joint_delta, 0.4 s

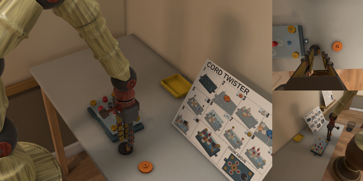R joints -7 7 37 112 0 23 5, 451 53 72, 1 0 -100, 5 -100 0, 30. Torso joints 244. Base. Camera 42 -740 1034, 38 67 -64, 87 -50 -1

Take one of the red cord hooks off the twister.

R413504468468499563588503 B500500500
